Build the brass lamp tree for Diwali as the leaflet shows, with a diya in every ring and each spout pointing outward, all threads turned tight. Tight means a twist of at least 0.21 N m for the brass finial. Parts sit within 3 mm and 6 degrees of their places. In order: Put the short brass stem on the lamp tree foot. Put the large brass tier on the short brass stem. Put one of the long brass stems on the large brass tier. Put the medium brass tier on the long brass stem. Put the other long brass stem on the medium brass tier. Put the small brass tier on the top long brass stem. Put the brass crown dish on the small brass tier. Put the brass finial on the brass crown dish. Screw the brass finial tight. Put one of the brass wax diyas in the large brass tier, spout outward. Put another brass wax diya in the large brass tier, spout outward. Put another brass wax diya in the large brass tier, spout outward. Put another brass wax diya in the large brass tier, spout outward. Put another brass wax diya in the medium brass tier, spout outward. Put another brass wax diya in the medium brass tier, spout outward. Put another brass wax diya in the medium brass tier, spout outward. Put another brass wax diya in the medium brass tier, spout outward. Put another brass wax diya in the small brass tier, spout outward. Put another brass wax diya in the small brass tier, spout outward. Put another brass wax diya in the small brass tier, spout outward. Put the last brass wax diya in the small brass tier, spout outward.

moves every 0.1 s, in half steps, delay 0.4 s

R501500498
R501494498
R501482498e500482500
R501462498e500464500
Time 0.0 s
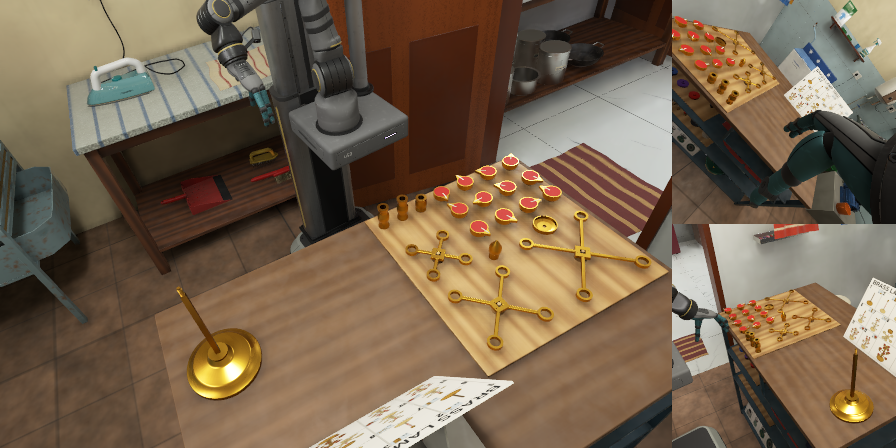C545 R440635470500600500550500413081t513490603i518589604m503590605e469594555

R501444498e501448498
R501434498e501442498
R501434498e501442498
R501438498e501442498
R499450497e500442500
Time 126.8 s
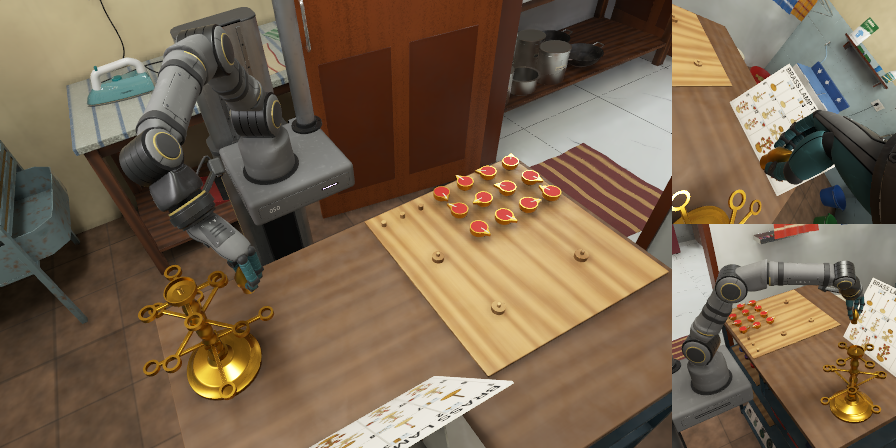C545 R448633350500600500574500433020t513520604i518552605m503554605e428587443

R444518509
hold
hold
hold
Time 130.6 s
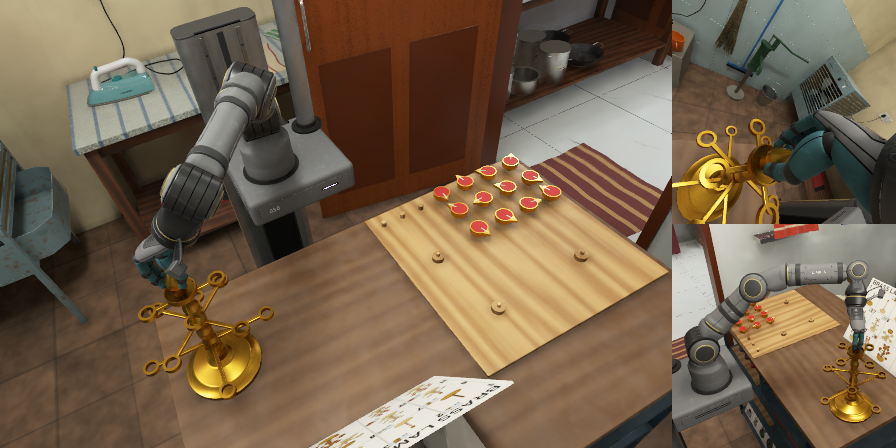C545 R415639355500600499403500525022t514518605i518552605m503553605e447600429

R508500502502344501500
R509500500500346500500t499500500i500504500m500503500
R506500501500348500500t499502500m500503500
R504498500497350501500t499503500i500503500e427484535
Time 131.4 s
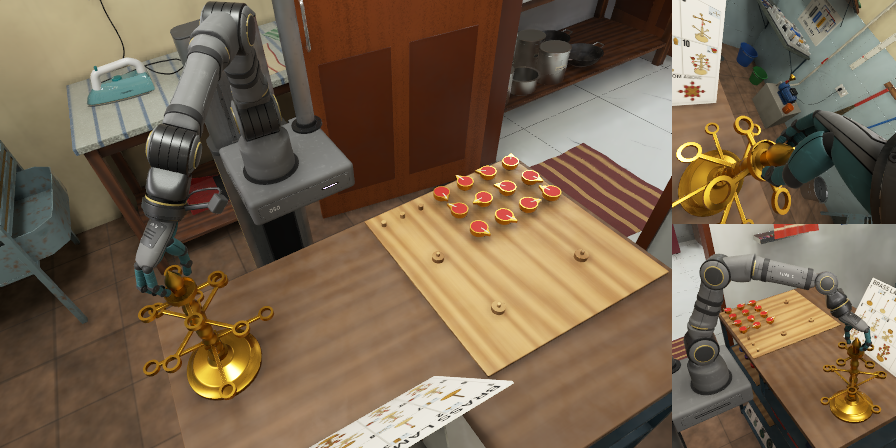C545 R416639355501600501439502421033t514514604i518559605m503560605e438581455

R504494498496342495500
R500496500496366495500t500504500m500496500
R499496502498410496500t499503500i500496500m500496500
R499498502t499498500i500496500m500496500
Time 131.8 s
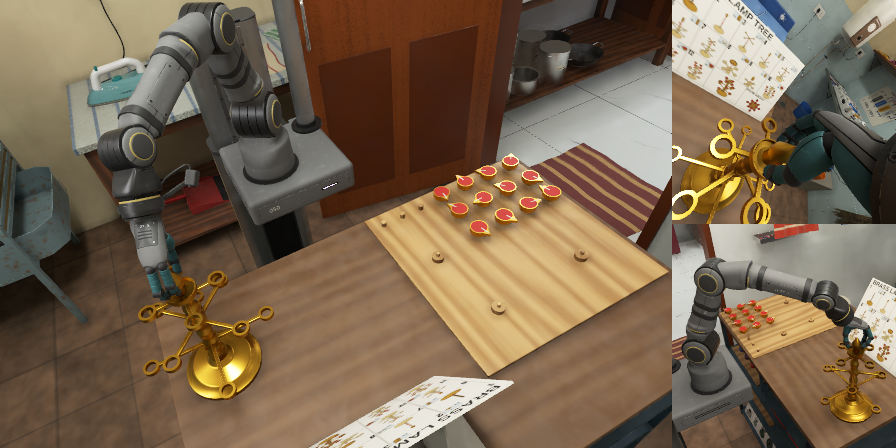C545 R416640356499600502521503402033t513516604i518561605m503561605e429581454

Ri500501500m500498500
Rt500505499i499499499m500500499
Rt501510499i499496499m500498499
Rt501513497i499493498m500497498
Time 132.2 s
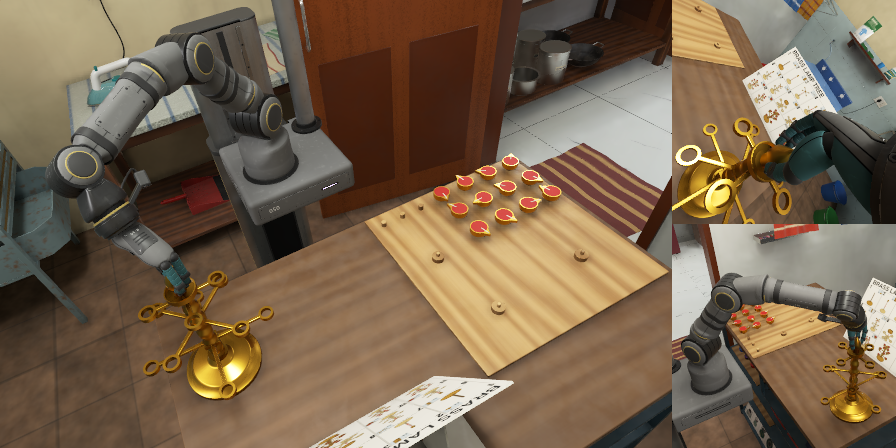C545 R416639355499600500577501436025t513519604i518557605m503557605e418589443

Rt500507499i500495499m500497499
Rt500507499i500494499m500496499
R504498500
hold
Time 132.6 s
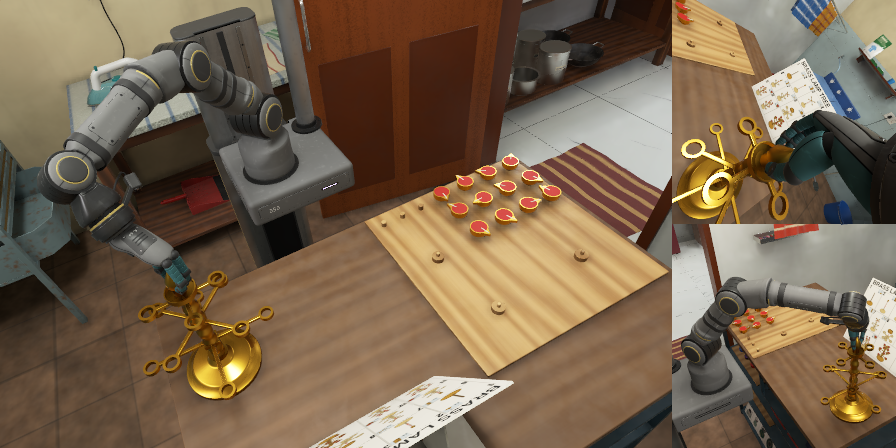C545 R416639356500600500585500447022t513522604i518556605m503556605e417591441

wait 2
R503500499500544500500t501511497
R501500498500586500500t501513497i500494498m501496499
R501500498500626500500
R501500498500640500500
R499500497498642499500i499494498
R499498497497638501500t503512496
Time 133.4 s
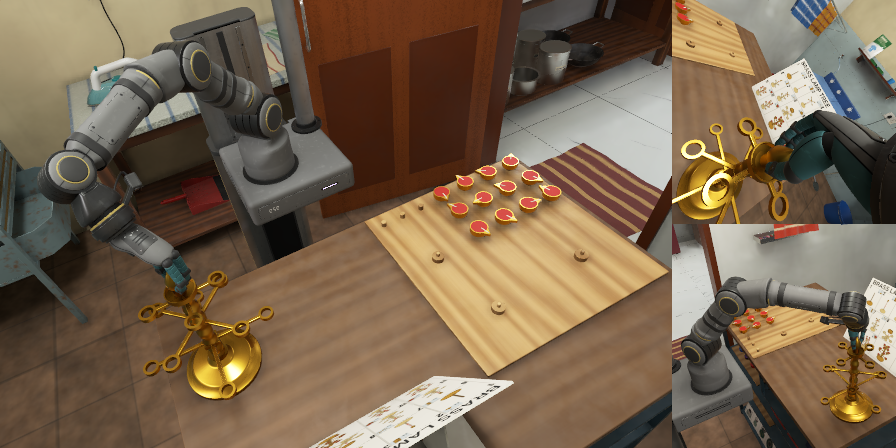C545 R416639355500600500583500444022t512521604i518555605m503555605e417590442

R499498497496606500500
hold
hold
R498498499497510501500
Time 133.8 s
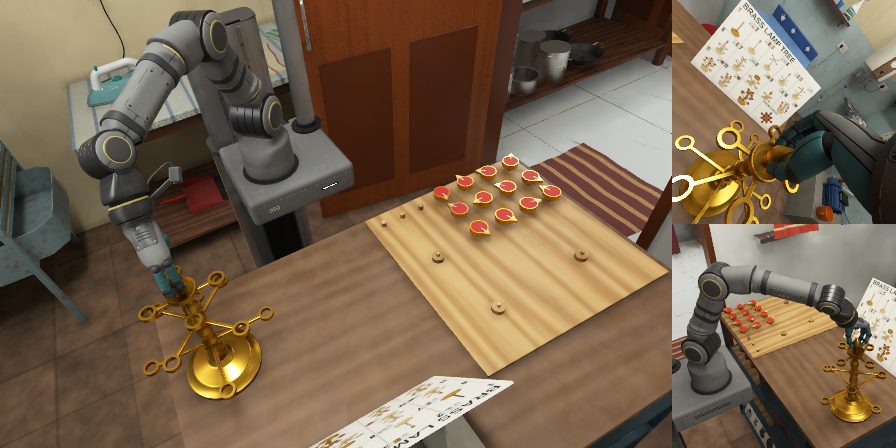C545 R416639355500600502530502404021t511522604i518555605m504556605e427582453

Rt502508499i500495499
Rt502507499m500496499
hold
hold
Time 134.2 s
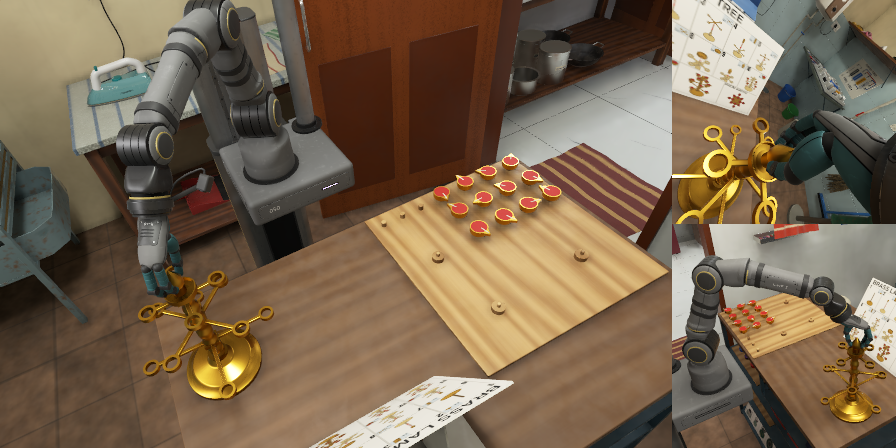C545 R416639355500600500486500401021t512522604i518555605m504556605e432580457

hold
hold
R497500501
hold
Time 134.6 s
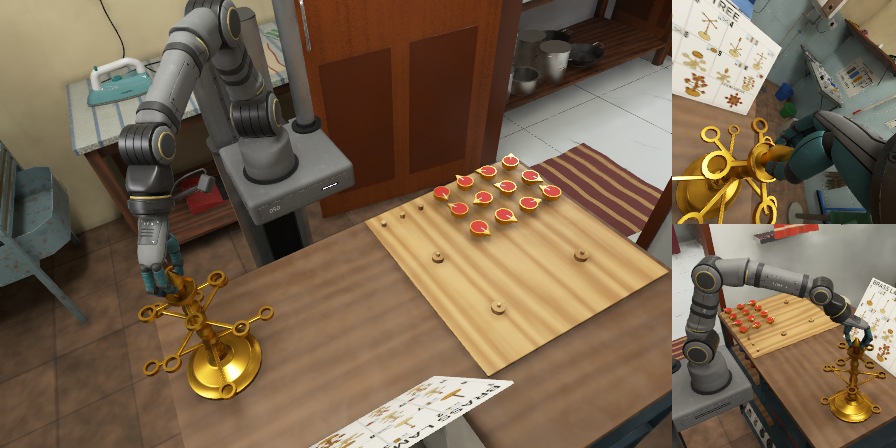C545 R416639355500600499483499401022t513522604i518555605m503556605e432579458

hold
hold
R498500499503542499500t501510497i499493498m500496498e524502495
R497500501503584499500t501512497i499492498m500495498
R496500500502622501500
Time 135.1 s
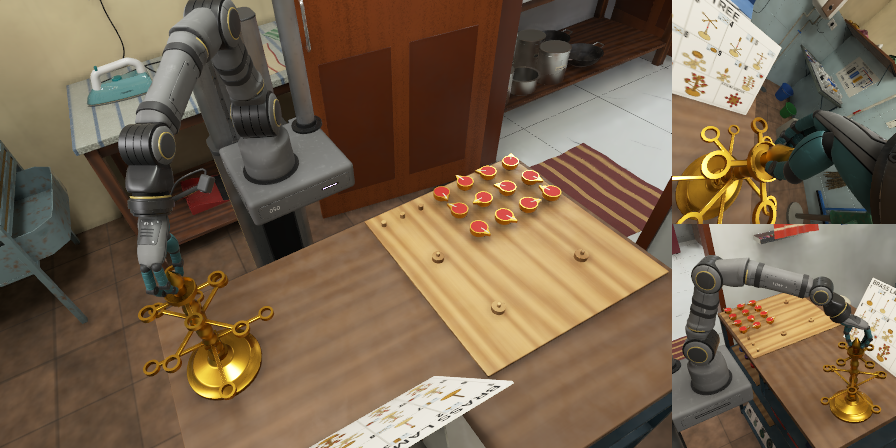C545 R416639355500600499483499401022t513522604i518555605m503556605e432579458

R496500500499638502500t500510498
R494498499498646503500t500511497
R493498501498648503500
R492498502500650504500
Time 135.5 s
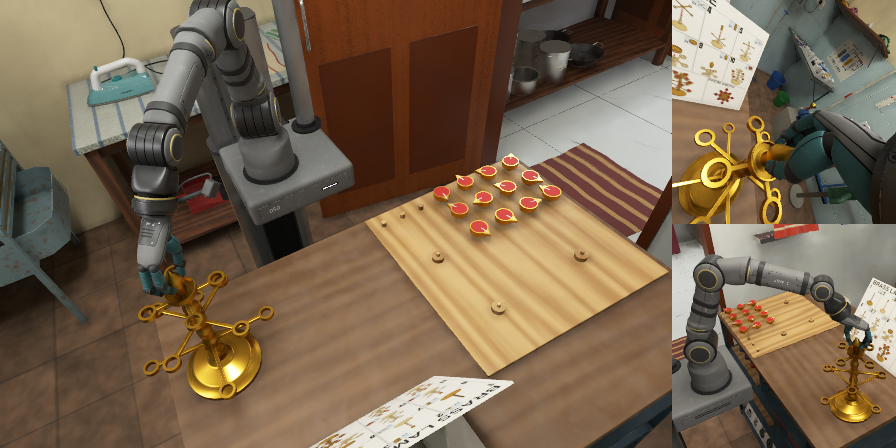C545 R416639355501600501462501408021t514523604i518556605m503556605e434580457

R494498503500646504500
R495500504501620503500
R497500505501586503500t500511497i499495498m500498499
R498498503500550500500t500504500i500498500m500499500
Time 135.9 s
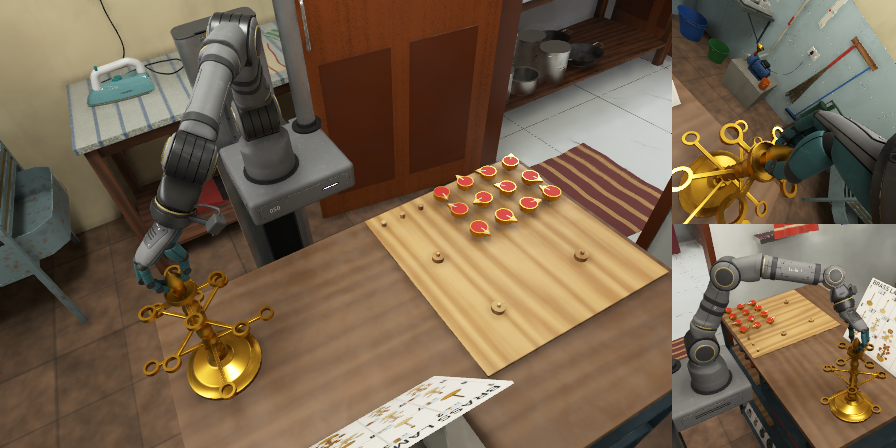C545 R415639355501600500409501459021t514521604i518555605m503555605e442584448

R497498501500520500500t501500500i500501500m500501500
R496498500501470498500t500499500i500501500
R497500498501418498500t500499500i500502500m500502500
R499500497501376498500t500499500i500503500m500503500
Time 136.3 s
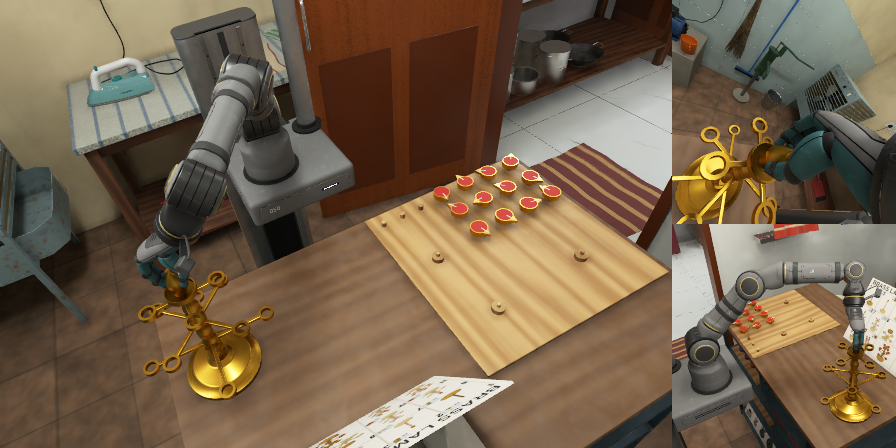C545 R415639355500600500402500520021t514520604i518554605m503554605e447597432

R503500499500356500500t500498500i500504500m500504500
R506502501500348500500
R506500501500346500500t499499499
R506500501498348499500t500500499
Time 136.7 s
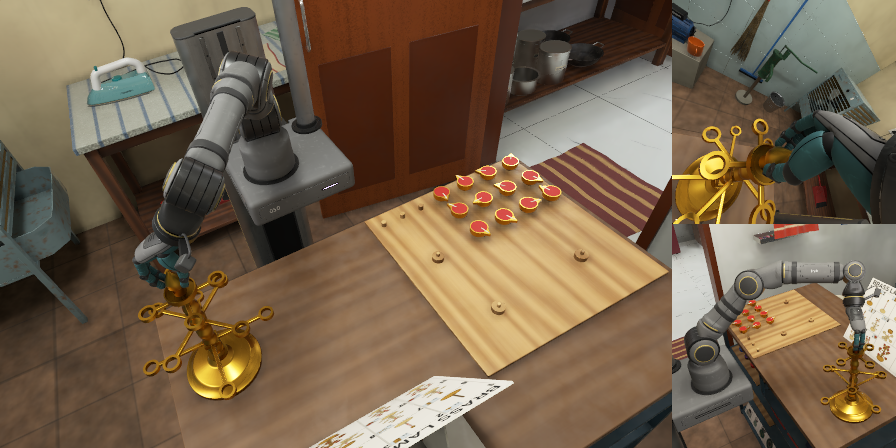C545 R415639355500600500400500504026t514517605i518556605m503556605e447596433

R504498500497352501500t499501500i500502500m500502500
R503496499496356500500e436486532
R501494498496356500500
R501494498496354500500
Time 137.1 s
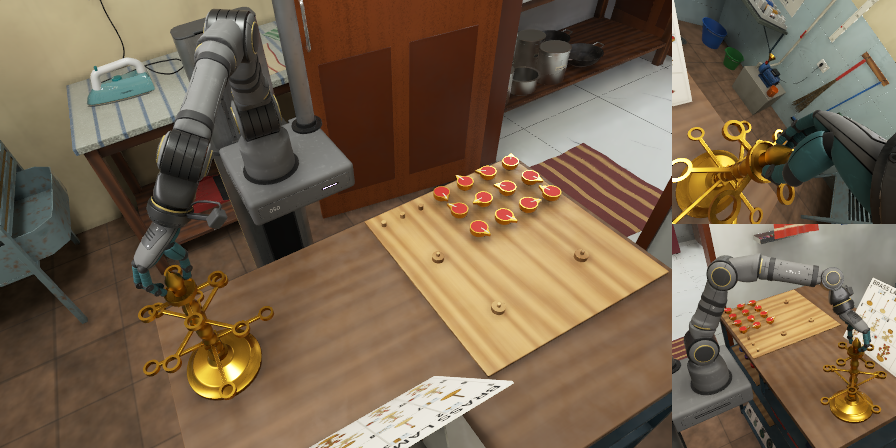C545 R415640355501600502427502432032t514515604i518559605m503559605e441583450

R501494498495350497500t500501500
R501494498496346495500t500505500i500496500m500496500
R501494498496344495500t500505500
R500496500496372495500t500505500i500496500m500496500
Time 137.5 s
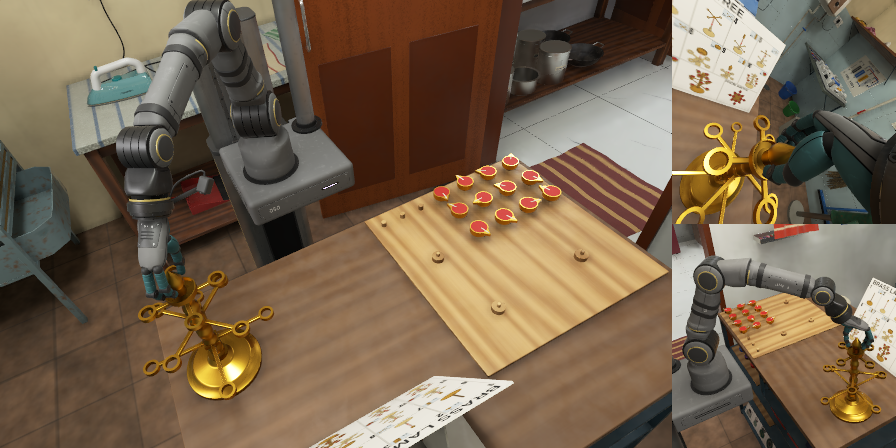C545 R416640355500600503494503400032t513516604i518561605m503561605e432580456

R499498502496416495500t499500500i500496500m500496500
Ri500496500m500496500
R500498500499484497500t499501500i499500500m501500500
Rt500507498i499498499m501500499
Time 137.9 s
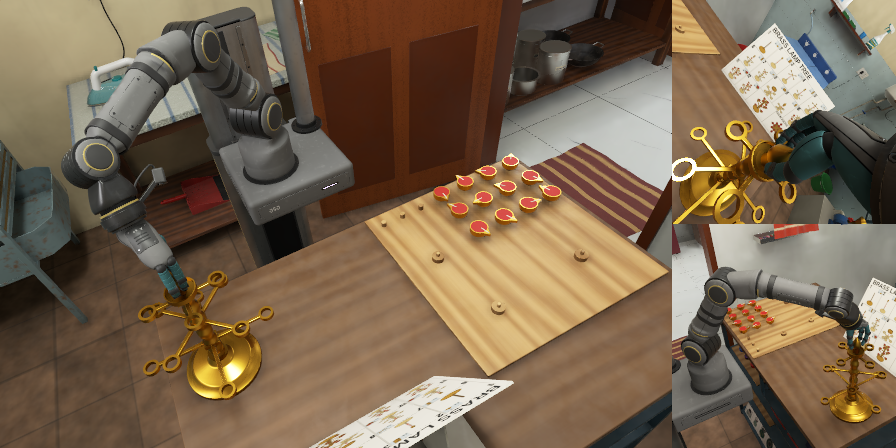C545 R416639355498600502560502420026t513520605i518558605m503558605e422585448

Rt501513497i499495498m500498499
Rt501515496i500492498m500496499
Rt500509498i500495499m500497499
Rm500497499
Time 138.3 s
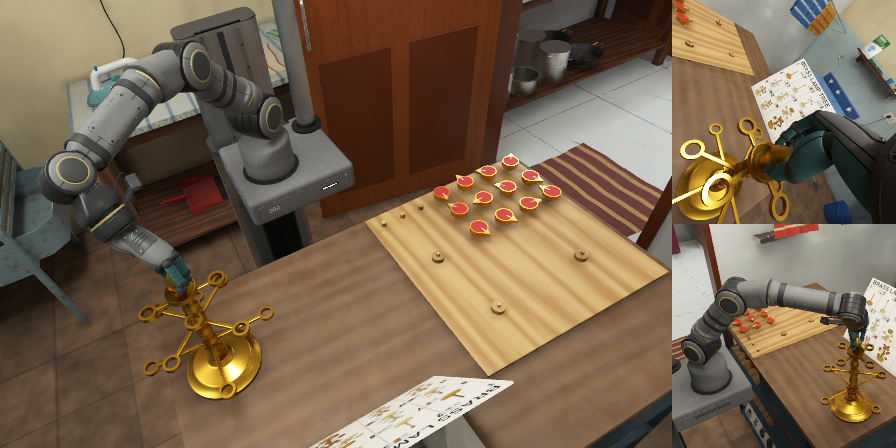C545 R416639355500600500585500447024t513520605i518556605m503556605e417591441

hold
R502498497
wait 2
Rt500510498i500494499m500497499
Rt500512497i500493498m500496499
Rt500513497
hold
R502498497500510500500
R502498497500548500500
R503498495500590500500
R500498496500624500500
